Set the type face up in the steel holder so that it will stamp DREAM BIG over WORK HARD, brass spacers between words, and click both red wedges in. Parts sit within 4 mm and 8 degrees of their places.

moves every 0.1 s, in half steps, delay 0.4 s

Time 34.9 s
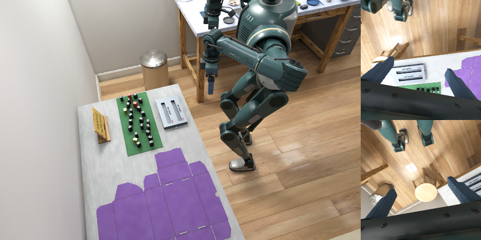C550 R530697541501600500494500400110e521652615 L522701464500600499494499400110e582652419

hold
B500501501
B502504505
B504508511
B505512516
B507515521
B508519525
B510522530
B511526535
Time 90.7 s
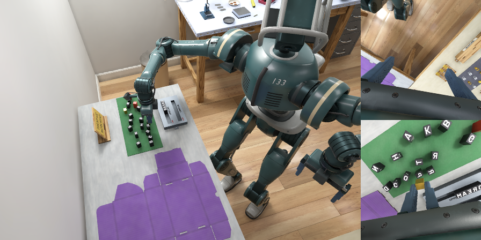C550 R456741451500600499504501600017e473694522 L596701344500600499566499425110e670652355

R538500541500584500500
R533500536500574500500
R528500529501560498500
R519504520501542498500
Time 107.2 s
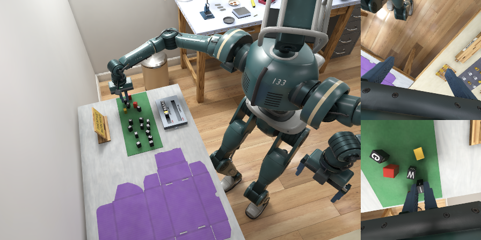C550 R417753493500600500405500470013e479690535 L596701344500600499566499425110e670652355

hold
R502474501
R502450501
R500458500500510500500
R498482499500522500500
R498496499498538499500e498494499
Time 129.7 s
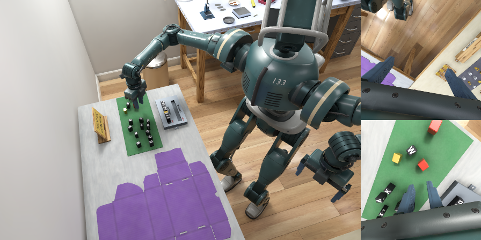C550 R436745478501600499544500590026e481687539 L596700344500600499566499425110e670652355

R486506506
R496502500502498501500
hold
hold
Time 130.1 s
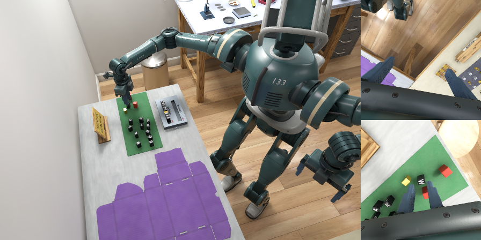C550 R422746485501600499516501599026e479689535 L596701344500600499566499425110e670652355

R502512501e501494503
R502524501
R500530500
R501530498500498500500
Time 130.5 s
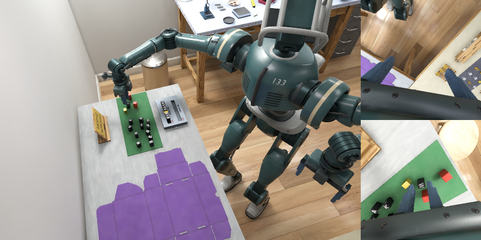C550 R421746486501600500514500599026e478690534 L596701344500600499566499425110e670652355

R500520500
hold
hold
hold
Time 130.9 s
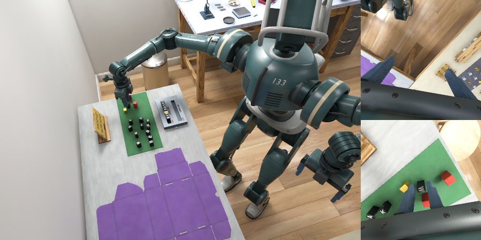C550 R421752486500600500514500599026e478690534 L596701344500600499566499425110e670652355

R500500500500500500483
hold
hold
hold
hold
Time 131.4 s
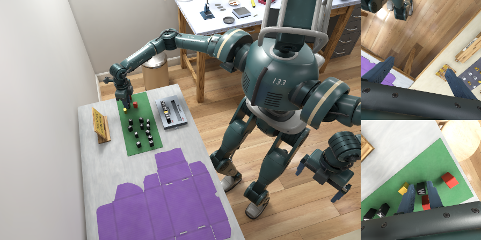C550 R421753486500600500513500599026e478690534 L596701344500600499566499425110e670652355

hold
R500484500
R500468500
R500454500
R503448499
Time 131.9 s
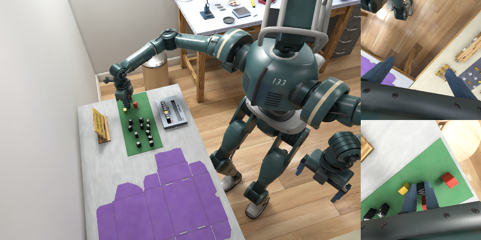C550 R421753486500600500513500599017e478690534 L596701344500600499566499425110e670652355

R510456498500490500500
R521476502500478500500
R541490502500460500500
R561496503500442500500
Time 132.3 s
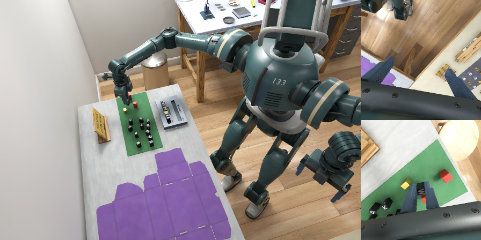C550 R421746486500600500513500599017e478689534 L596701344500600499566499425110e670652355

R576500504500426500500
R585500504499416497500
R589500504501412498500
R591500505501412498500
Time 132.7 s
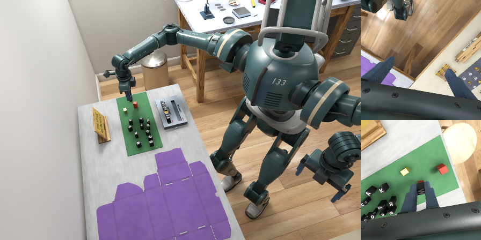C550 R428741486500600500490500599017e480686538 L596701344500600499566499425110e670652355

R591500505501412498500
R589500504498410499500
R589500504498410499500
R588500503501412498500
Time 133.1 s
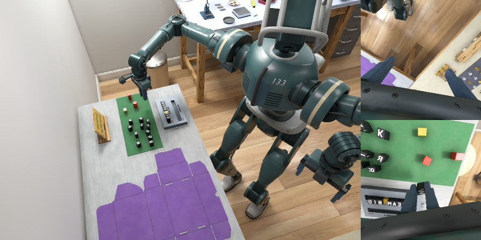C550 R446741487500600500433500574017e488680548 L596701344500600499566499425110e670652355

R579500503501422498500
R564502502501438498500e522488515
R543506503500458500500e514496507
R526512502500474500500
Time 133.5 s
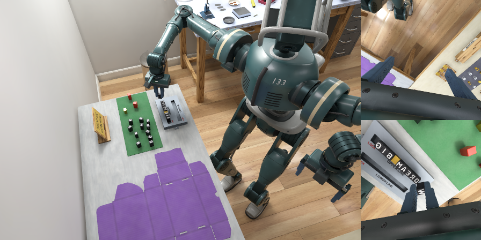C550 R466741488500600499401500516017e496673555 L596701344500600499566499425110e670652355

R511528501500486500500
R502542501
R500530500
R500510500
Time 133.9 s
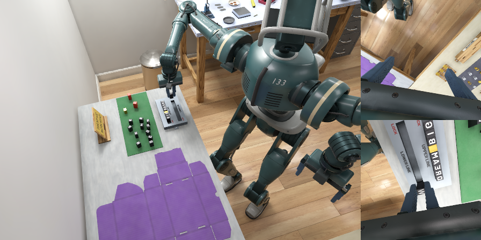C550 R479742489500600500403500475017e501670558 L596701344500600499566499425110e670652355

R500500500
hold
hold
hold
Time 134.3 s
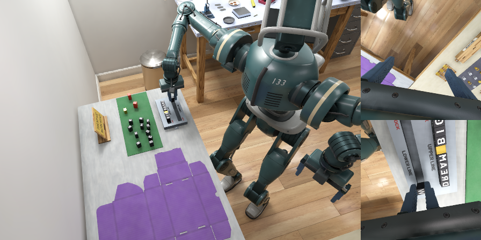C550 R479748489500600500404500471017e500670558 L596700344500600499566499425110e670652355

R500502500
R499504502500502500500
R496506503
R498508504
R499510502
R499512502
R499512502
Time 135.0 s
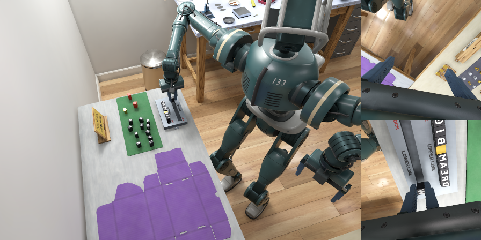C550 R479749489500600500404500472017e500670558 L596701344500600499566499425110e670652355

R499510502
R499508502
hold
hold
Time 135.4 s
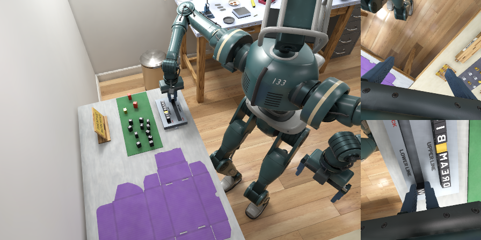C550 R479751489500600500404500472017e499671557 L596701344500600499566499425110e670652355

R499502502500500500510
R499502502500500500509
hold
hold
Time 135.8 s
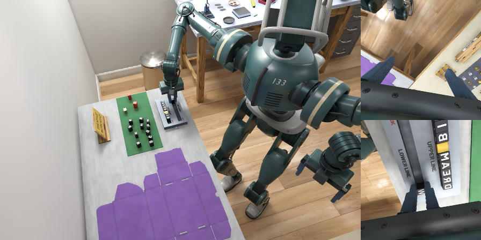C550 R479752489500600499404500472017e499671557 L596701344500600499566499425110e670652355

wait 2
R501476498
R501454498500498500500
R496462494500490500500
R490482484500478500500
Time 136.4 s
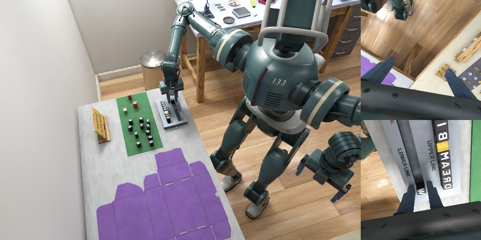C550 R479753490500600499404500472026e499671557 L596701344500600499566499425110e670652355

R482496469501462498500
R476500457500444500500
R470500447500430500500
R466500438500420500500
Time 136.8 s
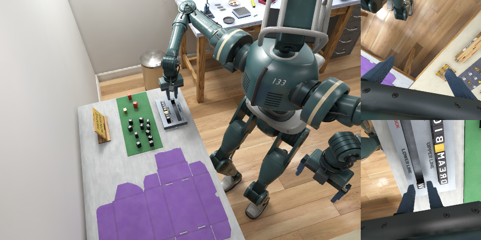C550 R479746489500600499405500469026e501670558 L596701344500600499566499425110e670652355

R465500436500414500500
R465500436500414500500
R465500436499414502500e458536441
R465500436499414502500
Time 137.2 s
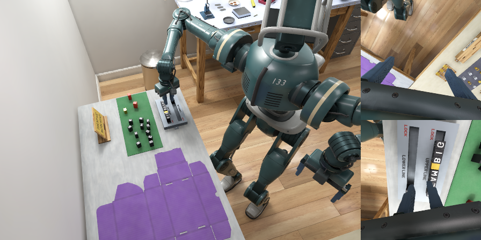C550 R474745480501600499425500434026e492677552 L596701344500600499566499425110e670652355

R464500438500414500500
R465500436500414500500
R465500436499414502500
R466500438499416502500
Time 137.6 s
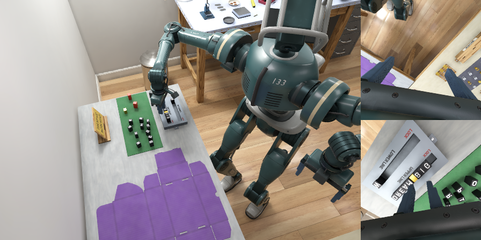C550 R466745466501600499480500402026e482687540 L596700344500600499566499425110e670652355

R469500445500424500500
R475500456500438500500
R484506470499458502500
R489508481499474502500
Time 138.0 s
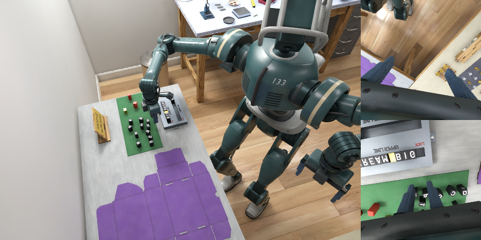C550 R458745452501600499543499410026e475693526 L596701344500600499566499425110e670652355

R495506493
R499502497
R500500500500500500500
R500500500
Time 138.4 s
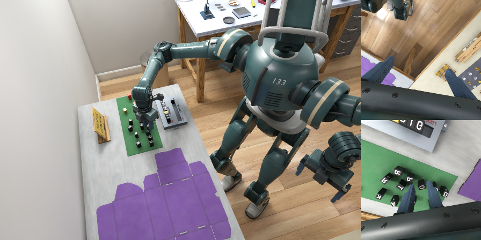C550 R453746442501600500579499439026e471695515 L596701344500600499566499425110e670652355

hold
R500500500500498500500
R501504503500490500500
R501506503500484500500
R499512502500488500500
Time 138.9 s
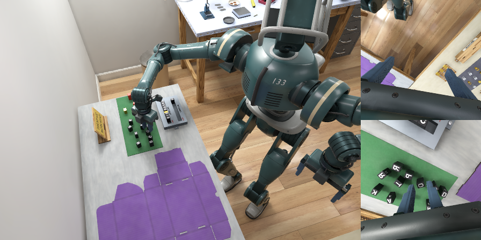C550 R452747441501600500583499444026e471696514 L596701344500600499566499425110e670652355

R499518502
R500526500
R500528500
R500518500
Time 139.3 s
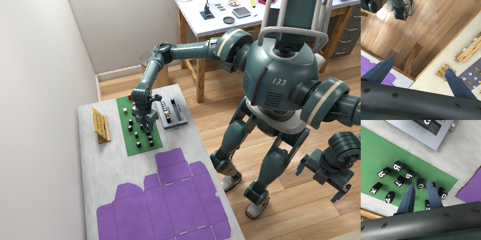C550 R452747441501600499586499449026e471696514 L596701344500600499566499425110e670652355

R500506500
hold
hold
R500500500500500500483
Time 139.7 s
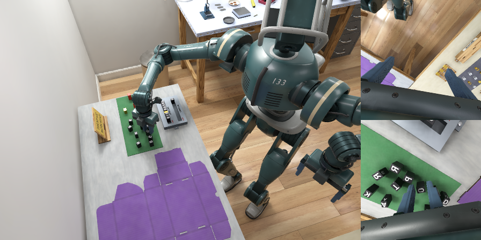C550 R452752441501600500587499451026e472697514 L596701344500600499566499425110e670652355

hold
hold
hold
hold
hold
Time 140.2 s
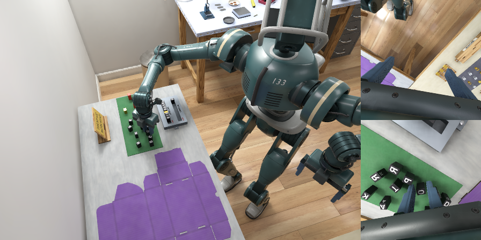C550 R452753441501600500587499451021e472698514 L596701344500600499566499425110e670652355

R500486500
R500468500
R500452500
R502448501500502500500
R505458507500510500500
